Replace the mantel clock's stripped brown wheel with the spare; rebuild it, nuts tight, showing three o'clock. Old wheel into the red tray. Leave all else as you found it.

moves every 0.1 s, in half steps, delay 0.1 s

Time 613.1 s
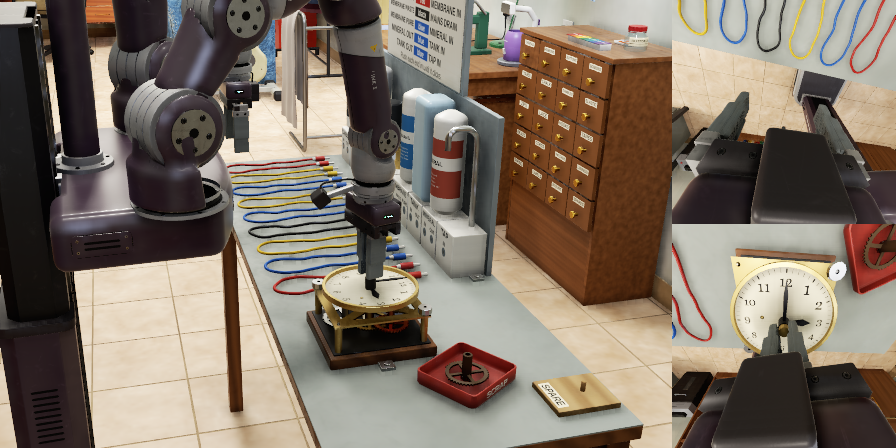C522 R511642560500600500539500408015e492520547 L447616657500600500528500404094e430499627

R501498497500616500500
R501498497499616498500
R501498497499618498500
R501498497500616500500
R501498497500616500500
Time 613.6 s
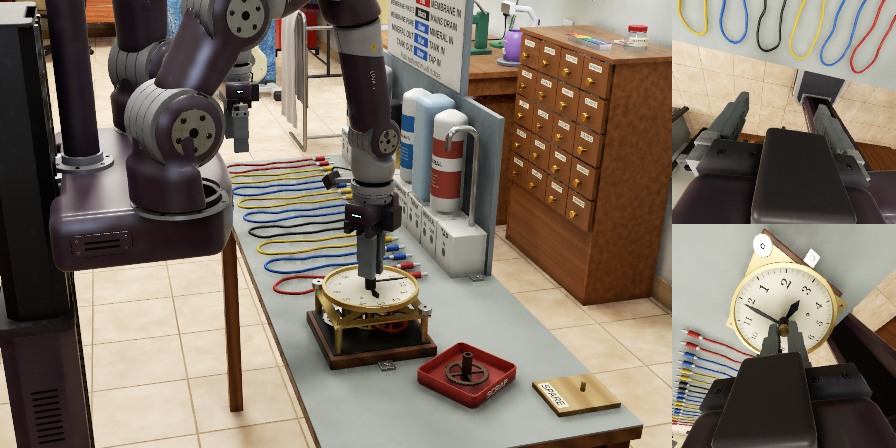C522 R511642561500600500438500421015e492520547 L447616657500600500528500404094e430499627

R500498496500616500500
R500498496499616498500
R500498496499616498500
R500498496500616500500
R498498497500592500500
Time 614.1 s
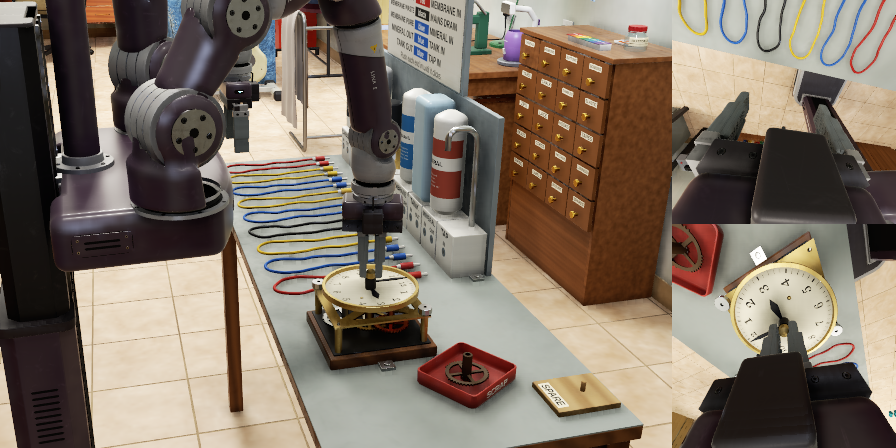C522 R511642561500600500401500515015e492520547 L447616657500600500528500404094e430499627

R498498497500548500500
hold
hold
hold
hold
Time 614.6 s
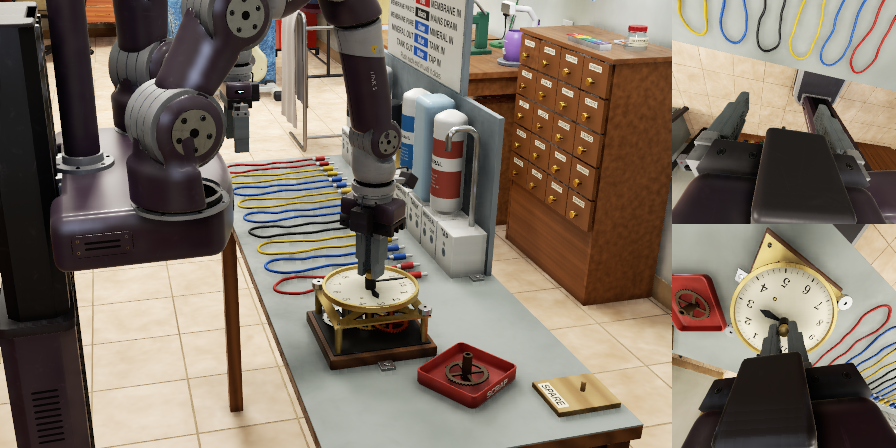C522 R511642561500600501416500554015e492520547 L447616657500600500528500404094e430499627

R498498497499500498515
R498498497499500498508
hold
hold
hold
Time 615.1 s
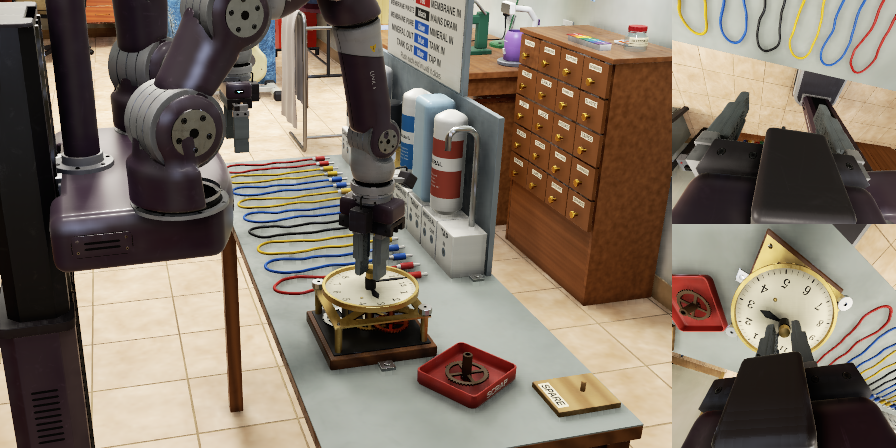C522 R511642560500600500416500554023e492520547 L447616657500600500528500404094e430499627

hold
R499498498500474500500
R499498498500430500500
R499498498501396502500
R499500498501384502500
R499500498500384500500
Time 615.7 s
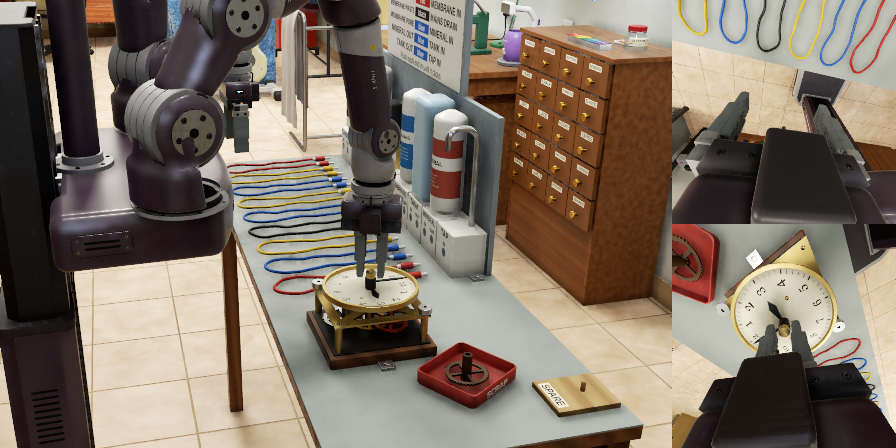C522 R511642560500600500400500502023e492520547 L447616657500600500528500404094e430499627

R499498498500384500500
R499498498500384500500
R499498498500386500500
R499500498501384502500
R498500497501384502500
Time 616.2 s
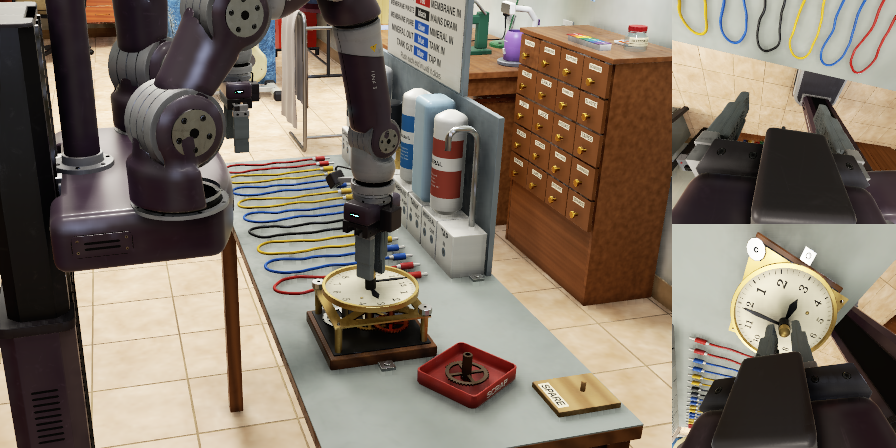C522 R511642560500600500448500414023e492520547 L447616657500600500528500404094e430499627

R498498497500384500500
R499498498500384500500
R499498498500384500500
R499500498500384500500
R499500498500384500500
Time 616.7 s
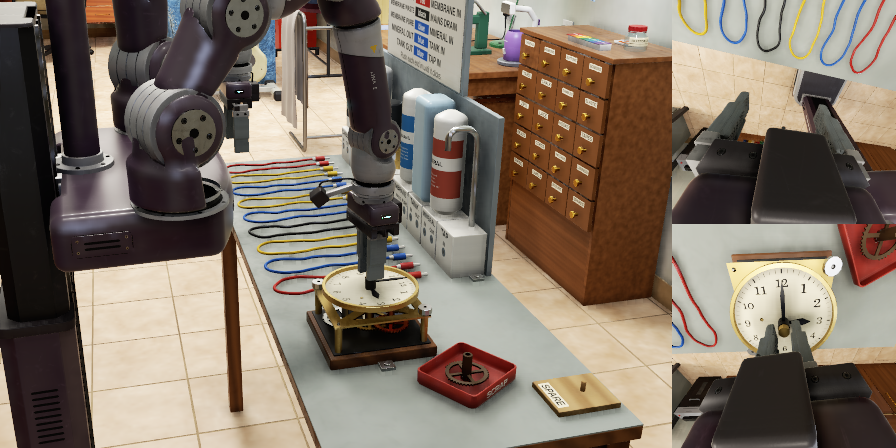C522 R511642560500600500549500413023e492520547 L447616657500600500528500404094e430499627

R499500498501384502500
R499498498501384502500
R499498498500382500500
R499498498502384499500
R499498498502386499500
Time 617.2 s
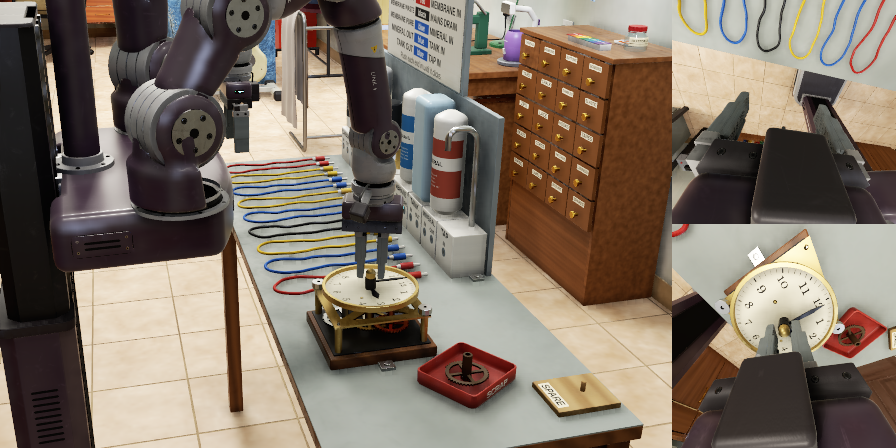C522 R511643560500600500600500501023e492520547 L447616657500600500528500404094e430499627

R498498497500384500500
R499500498500382500500
R499500498500384500500
R499498498500384500500
R499498498502384499500
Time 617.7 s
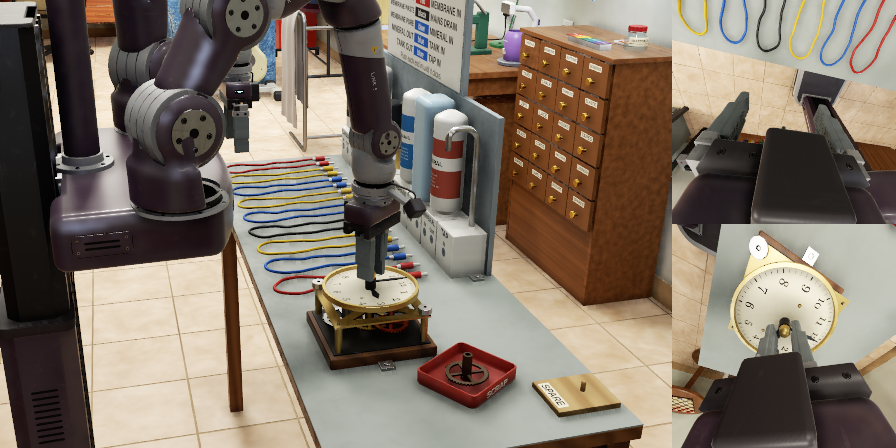C522 R511643560500600500549500587023e492520547 L447616657500600500528500404094e430499627

R499498498502384499500
R499500498500408500478
R499498498500454500500
hold
hold
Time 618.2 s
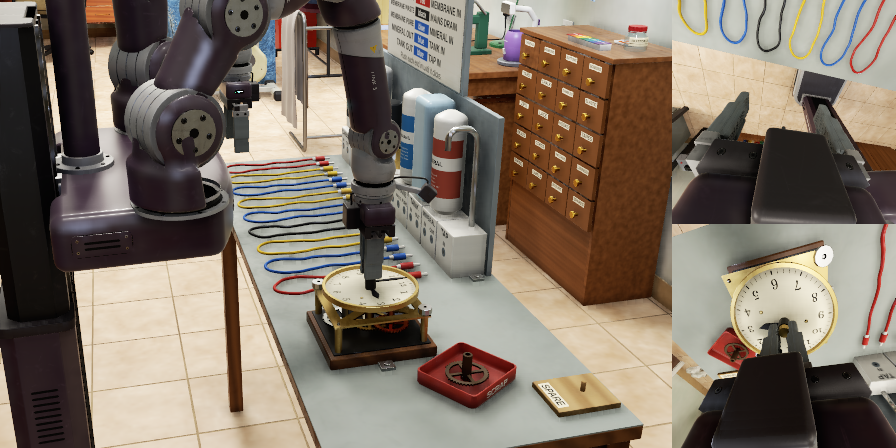C522 R511643560500600500477500597015e492520547 L447616657500600500528500404094e430499627

R498500497500526500500
R498500497500572500500
R498500497500604500500
R498498497500614500500
R498498497500614500500
